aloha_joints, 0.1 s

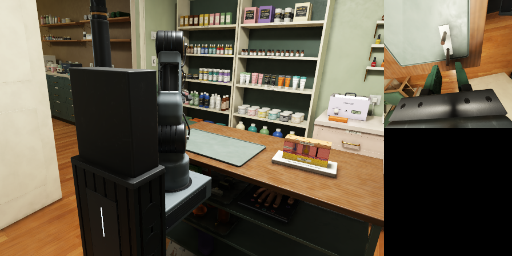R joints -36 10 107 1 62 127, 391 261 145, 1 0 -100, -100 3 -1, 31. Torso joints 430. Base. Camera -559 -492 432, 79 54 -28, 57 -82 3
[-0.620, 0.169, 1.875, 0.017, 1.075, 2.209, 0.33, 0.430, 0.000, 0.000, 0.000]

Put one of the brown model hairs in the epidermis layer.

[-0.618, 0.181, 1.877, 0.021, 1.068, 2.204, 0.33, 0.430, 0.000, 0.000, 0.000]
